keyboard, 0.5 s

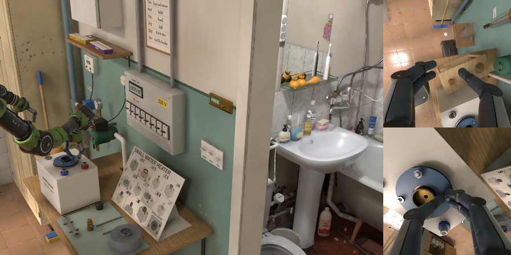R -564 971 1854, 0 100 0, 100 0 -7, 2, tips 0 -12 146, 12 6 147, -12 10 147. L -867 886 2090, 11 94 33, 91 -22 35, 42, tips 0 30 146, 12 -28 146, -12 -29 147. Base. Camera 1207, 0 40 92, 100 -1 0

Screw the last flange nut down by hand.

R> d1 w1 e59 x2 thumb 0 5 -2 index 0 0 -1 middle 0 -2 -1
